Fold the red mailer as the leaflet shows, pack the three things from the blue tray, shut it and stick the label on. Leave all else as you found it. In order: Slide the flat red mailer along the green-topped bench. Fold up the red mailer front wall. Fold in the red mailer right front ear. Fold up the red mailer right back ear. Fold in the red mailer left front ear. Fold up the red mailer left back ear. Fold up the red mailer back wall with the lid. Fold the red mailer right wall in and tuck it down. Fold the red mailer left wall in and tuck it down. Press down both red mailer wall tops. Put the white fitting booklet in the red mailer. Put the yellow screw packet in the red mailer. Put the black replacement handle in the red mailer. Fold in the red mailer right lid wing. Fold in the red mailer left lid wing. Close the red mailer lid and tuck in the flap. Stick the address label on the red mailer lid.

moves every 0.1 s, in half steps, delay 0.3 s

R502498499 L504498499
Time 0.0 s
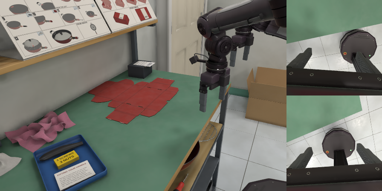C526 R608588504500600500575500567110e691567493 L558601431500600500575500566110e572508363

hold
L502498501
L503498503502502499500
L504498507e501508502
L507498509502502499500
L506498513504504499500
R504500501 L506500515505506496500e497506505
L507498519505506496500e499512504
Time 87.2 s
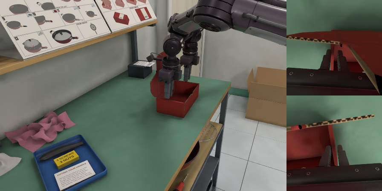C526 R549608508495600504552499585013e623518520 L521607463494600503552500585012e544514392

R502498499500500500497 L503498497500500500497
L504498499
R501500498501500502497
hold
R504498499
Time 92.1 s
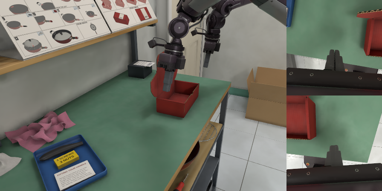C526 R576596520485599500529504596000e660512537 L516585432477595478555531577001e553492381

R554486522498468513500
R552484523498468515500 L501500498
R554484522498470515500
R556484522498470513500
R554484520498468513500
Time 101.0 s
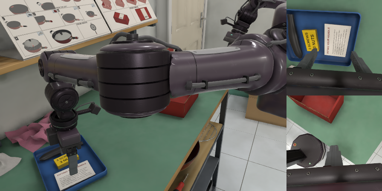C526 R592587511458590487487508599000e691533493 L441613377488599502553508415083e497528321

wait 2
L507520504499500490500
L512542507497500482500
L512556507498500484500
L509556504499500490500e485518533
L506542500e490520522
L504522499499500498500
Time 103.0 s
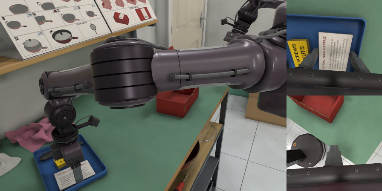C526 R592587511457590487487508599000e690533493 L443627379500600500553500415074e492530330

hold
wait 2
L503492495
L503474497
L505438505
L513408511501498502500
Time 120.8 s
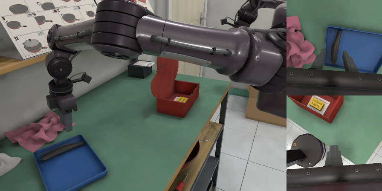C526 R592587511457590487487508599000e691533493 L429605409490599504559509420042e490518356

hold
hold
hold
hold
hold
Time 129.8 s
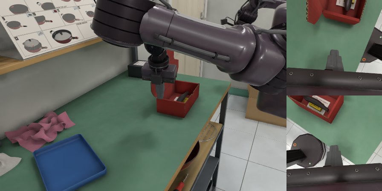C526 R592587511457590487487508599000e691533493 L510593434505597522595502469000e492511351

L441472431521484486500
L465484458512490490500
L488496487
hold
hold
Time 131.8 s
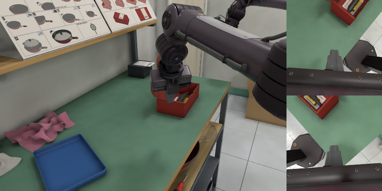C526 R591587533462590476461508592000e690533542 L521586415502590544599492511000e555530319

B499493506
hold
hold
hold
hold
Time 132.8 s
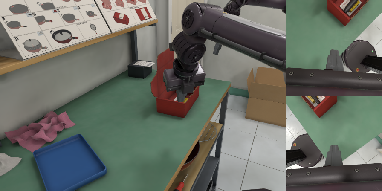C526 R590587537464590474456508590000e688533552 L527586415500590545598492516000e566530321

R439514497493472512500 L506520552507530502500
R427518498491468513500 L505526563509534504500
R425516498494468514500 L506526565509534504500
R428514495494466514500 L509524562509534504500
R430514495492466515500 L511522559511534503500
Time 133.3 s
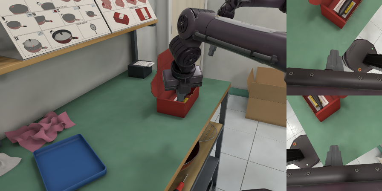C526 R581589537463587467444508583000e683530553 L527589422505588547600493502000e563528324

R430514495492468517500e413480502 L511522559511534503500e461484555
R428514495494468516500 L507522560509534504500e459482561
R427514498494470514500 L507526560509532502500
R423514499493474512500 L509530562509528502500
R415510499496484507500 L509542568505518503500
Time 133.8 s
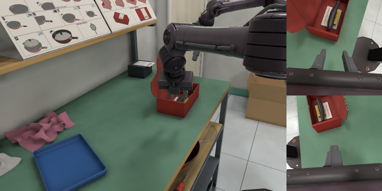C526 R561593536465579449420504560000e662523555 L529596440519584551595497469040e552523337

R408506491 L509548570502506501500
R427502456501500502500 L508532543
R458500427 L503510512
R486496444
R500494477
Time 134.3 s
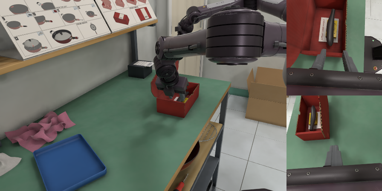C526 R537597535469574440411500546000e635523550 L531607458528582550588499452040e542524355

hold
hold
hold
hold
R503498497
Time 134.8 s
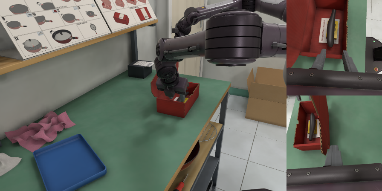C526 R533597525469574441412500547000e632525549 L531607459527582551588500453040e541525356

L501496498
hold
L501498498
hold
hold
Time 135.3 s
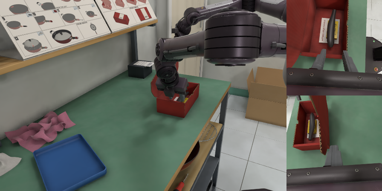C526 R534597525469574441412500547000e632525549 L530607459527582551588500453040e541525356

R509498493500498500500 L502506499500498500500
R514498490 L502514501
R510498493 L504516501
R507498496501500502500 L502514499
R520500490504506507500
R537502483508512512500e567508523 L501514498
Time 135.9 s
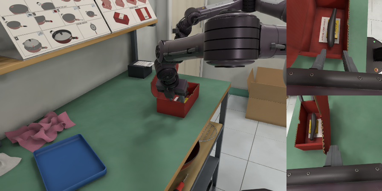C526 R535597524469574441411500546000e633525549 L531609459527582551589500454040e541525356

R546504479509518516500e586510524
R542506473510520520500e588520523 Le498498509
R534506465516520518500 L501514498498498501500
R523504458521520515500
R508500448526518511500
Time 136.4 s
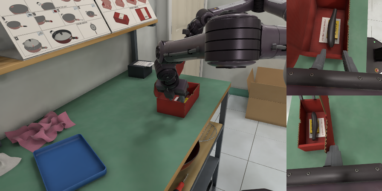C526 R543597520456574449417488555000e646526554 L531609459527581552588500453040e541526356

R493494446531516508500
R476490446534510503500
R464488452534506496500
R454490461531504491500e391454467
R446492470526500489500e389454454
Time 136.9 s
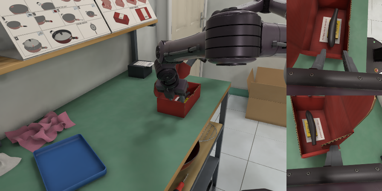C526 R545597508440577479431462561000e652526555 L530609459527581551589499454040e541525357

R443498481522498490500
R446502492518500491500
R466502497
R494500500
R530498504490498501500
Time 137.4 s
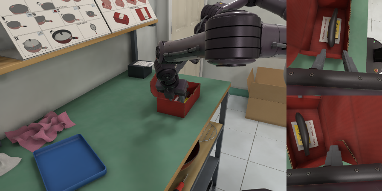C526 R533596501446584497428455553000e630518547 L530609459527581552589499454040e541525357

R559496508479496500500
R564498519470494498500
R554502530467492495540
R537504535471490494500
R522504533478492496500e543512513
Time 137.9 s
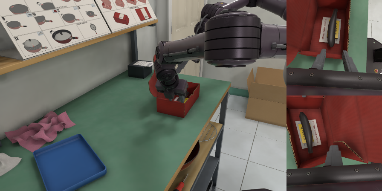C526 R538596502448585490426461555000e632519548 L530609459527581552589500454040e541525357

R516504533482492495500
R513500530484494496500
R509500518489496497500
R504500507
R500500500500500500500
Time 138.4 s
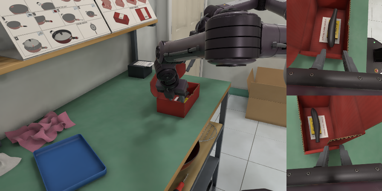C526 R546597512454582466420478556039e650525555 L530609459527581552589500454040e541525357

hold
R503500497499500498500 L503512497499500502460
R518508491493494491500 L503498497499502502500
R532514482487488485500 L498484492499504502500
R540518478486486479500 L482468472
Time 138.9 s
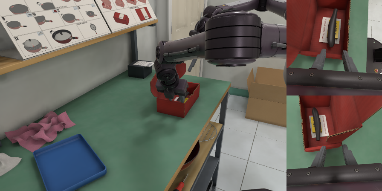C526 R546597513454581464420480556040e651525555 L530609459527581552589500454040e541525357

R536520473486486481500 L461460444500502500500
R522534459490490488500 L444462435501500498500
R504544449496496495500 L436466443503500497500e509484487
R498530465 L425474463509500495500
L417478484513500494500
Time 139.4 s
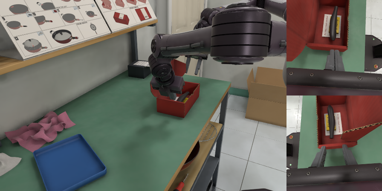C526 R554602508471582451412498548040e649526555 L524602451527582551588500452000e543523352

R502500499 L416486503510500493500
L421490522509500495500
L435496548506500498500
L459502568
L505504576
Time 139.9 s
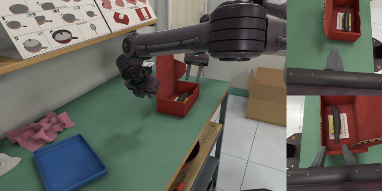C526 R554607502473582450412500548040e645529554 L500596446532575558588500452000e541522359

L540502568
L538498537
L517496510
hold
hold
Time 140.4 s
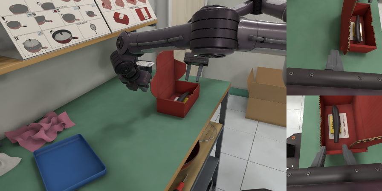C526 R554607502472582450412500548040e645529554 L500597463532574559588500452000e537525370

hold
hold
L504498501
R502500501
hold
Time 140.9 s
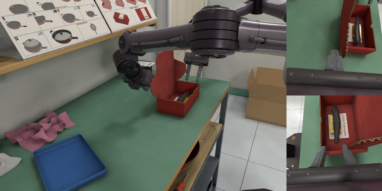C526 R554607502473582450412500547040e645529554 L500597463532574559588500453000e537525370

hold
hold
R504506499 L511500495500502500500
R504514499500502500500 L517498493
R504514499 L513498494
R502512499 L509498495
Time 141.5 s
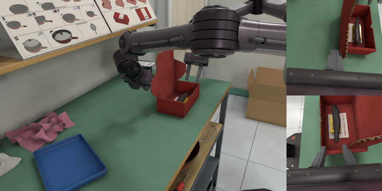C526 R554607502473582450412500547040e645529554 L500597463532574559588500453000e537525370

R502514499 L521500488504494505500e507500465
L535502478508488512500
L542504473509482518500
L546506479510480520500
L547506491507480523500
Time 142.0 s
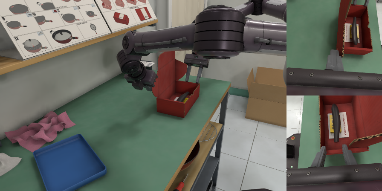C526 R554609502472581449412500548040e645529554 L505597461528574561589504455000e540525360

L549504503501480527500
L547500520496482528500
L543494534490486530500
L530488548483490530500e475470559
L521486559479494527500e467456590
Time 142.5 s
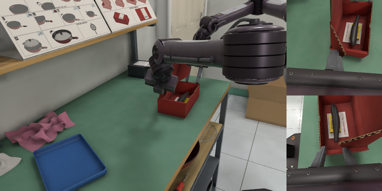C526 R554609502472582449412500548040e644529554 L517598458498574567593526473000e546528343

L507490562477496521500e469456604
L494494560478500517500e477462610
L483498557479502512500
L477502550482500509500
L484502532
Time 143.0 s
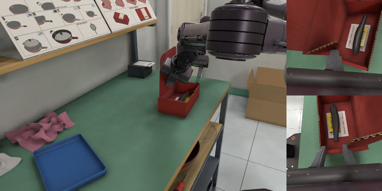C526 R554609502472582449412500548040e644530554 L522596469476580554587543475000e541521359

L498500507498500501500
L515496473506502490500
L526496447512504482500
L517500435514506475500
L503502437515508471540
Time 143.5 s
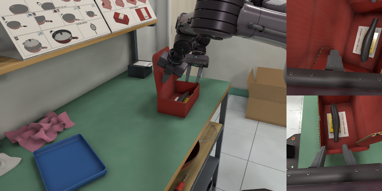C526 R554609502472581449412500548040e645530554 L519596479471585544584545469000e539516376

L490502451511510474500
L483502463507508479500e511512464
L481502470505508482500e508506477
L482502474506506484500
L489502482504504491500
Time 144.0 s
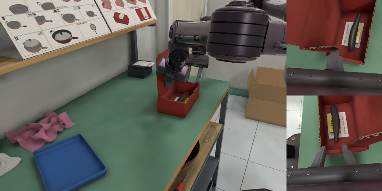C526 R554609502472582449412500548040e645530554 L521596464492583555590530468000e542523354

L496500493501502496500
hold
hold
hold
hold
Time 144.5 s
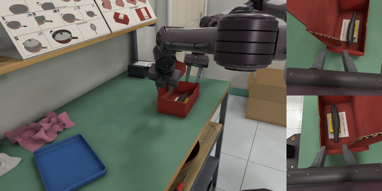C526 R554609502472582449412500548040e645530554 L517597458505581558591520464040e544524350

hold
hold
L501500502
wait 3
L487466498500500500490
L476436494
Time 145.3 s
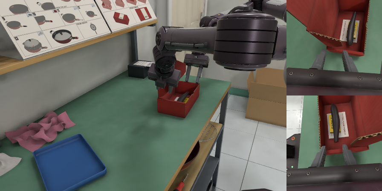C526 R554609502472581449412500548040e645530554 L517597459505581558591520464040e543524350

L475430501495502497500
L479442508488506493500
L482452516480508489500
L487460520478510488500e488448591
L490464522475510486500
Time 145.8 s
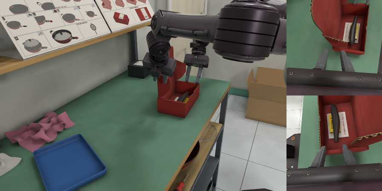C526 R554609502472582449412500548040e645530554 L512583459508583555591516462030e543519354

L493466525478508488500
L514480548488504493500
L534496569
L545506579
L542506575500500500500
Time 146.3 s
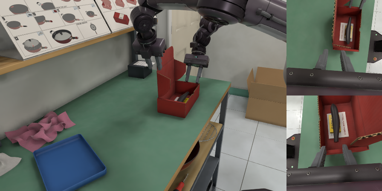C526 R554609502472581449412500548040e645529554 L510574467521590537589499454030e542507379

L526502547
L510500514
hold
L499500496500500500470
hold
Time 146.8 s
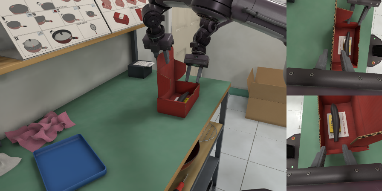C526 R554609502472581449412500548040e645530554 L518575482521591537589498454030e542508389

hold
hold
hold
hold
L501500498502500501500
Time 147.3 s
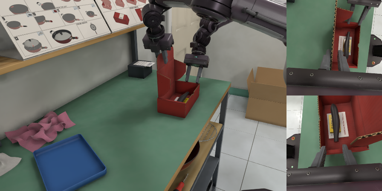C526 R554609502472581449412500548040e645529554 L518575482521591537589498454009e542508389

L503500497508500514500
L505500496514500527500e495502447
L505502495518500532500
L505502495518500532500
L503502497518500532500
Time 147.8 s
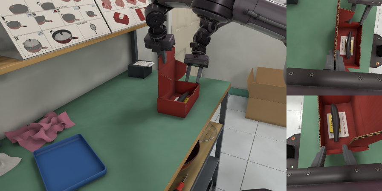C526 R554609502472581449412500548040e645529554 L519575482512590542588510454002e541509383

L501502498518500532500
L501504498518500534500
L499504498518500534500e502512464
L499504498518500534500
L498506499518500534500
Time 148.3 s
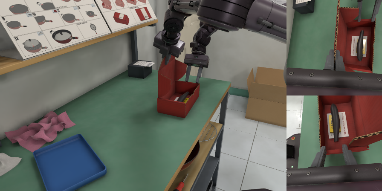C526 R554609502472581449412500548040e645530554 L520576481488583554581539457002e541511371

L496506501518500532500
L496506501518500532500e499518484
L496508501518500534500
L494508502518500534500
L492510502518500532500
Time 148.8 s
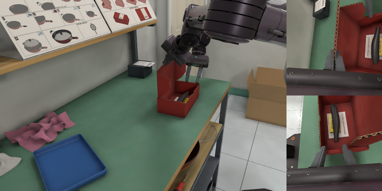C526 R554609502472581449412500548040e645530554 L520577481465565567564569466002e542515362

L493510504518500532500e495530495
L493510504518498532500
L491512505517498531500e490542509
L489512505515498531500e489562513
L489514505516498533500e487576520
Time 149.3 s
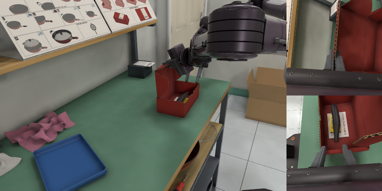C526 R554609502472581449412500548040e644529554 L519579482447535577535592482002e541524356

L487514506518496532500e490582532
L489514505515496529500e494578531
L492512502509496516500
hold
hold
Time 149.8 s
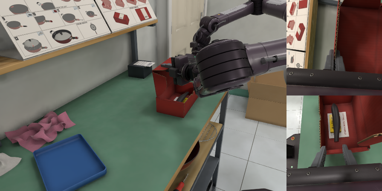C526 R554609502472581449412499548040e644529554 L517581483441505580505600497002e539543361

hold
L501502498492496488516
L507498496484498473500
L513496494482498468500
L517494493482498468500
L517486493483498469500
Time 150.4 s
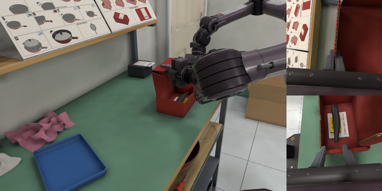C526 R554609502472581449412500548040e644530554 L517581483441507580507600497002e539543360

L518484491483500469500
L518484491483500469500
R506510498 L518482489482500468500e496458516
R506498498501498498500 L518480489481500468500
R505488503501496498460 L520476490481498468528
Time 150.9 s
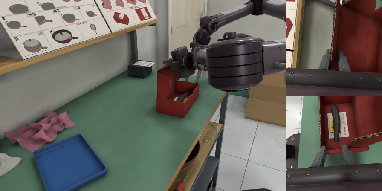C526 R554609502472581449412500548040e645530554 L522578481448539576538590480018e541533352

R505494538e502492499 L530466498478492473500
R502508574499498502500e506494500 L537458504472486481500
R474518576488496503500 L525466516470486482500
R440522559478492504500 L510480526471488479500
R416524542472492504500 L496490528471490477500
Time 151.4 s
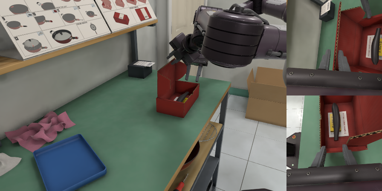C526 R554608506474582450412500547040e645529554 L526572479459562567560574469018e541523359

R411522530472492504500 L493492527471490477500e515452591
R418520503478494504500 L496492528471492479500e526446592
R434516471485496504500 L496494530471492479500e536450596
R462514438 L497500532472494481500e545456606
R484510423 L493504533470494482500e557466615
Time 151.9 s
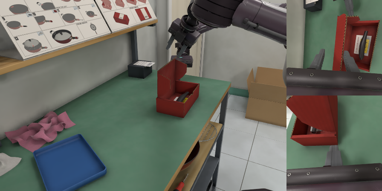C526 R535615522476568431408507539000e623537546 L528566486469586540578547459046e543505388

R497506447 L491506534470494483500e569480626
R503502480 L490506532473496485500e579500631
R501498498 L494502523483498490500e560510595
hold
L500498494
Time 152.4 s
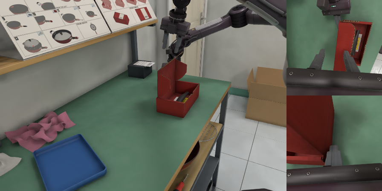C526 R528618508476564427408508538000e619541543 L526567496485598512587519454046e560497419

hold
hold
hold
hold
L503502497
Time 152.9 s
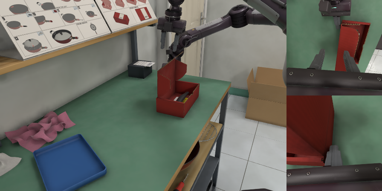C526 R527618508476564427408508538000e619541543 L525567498488599507587514454046e562497423

hold
L502498493
L502498493
hold
R503498497 L503508497
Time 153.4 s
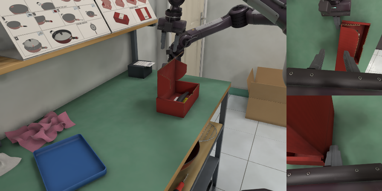C526 R528618509476564427408508538000e619541543 L525567498488599507587514454046e562498423

R505498496 L505530496500498500500e495510504
R507498494 L512542490e490508494
R509500493 L522534483e485504485
R509498493500498500500 L530522481
L532522481499500498500
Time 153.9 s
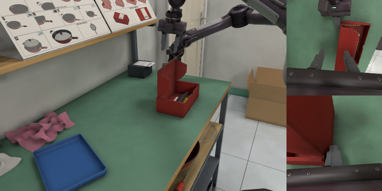C526 R528618508476564427408508538000e619541543 L526570498488599506588514454046e562498423

L534530480498500494500
L538538479498500492500e494502493
R501500498 L538540479496500495497e496500495
L534540480e488512495
L527540484e486516494
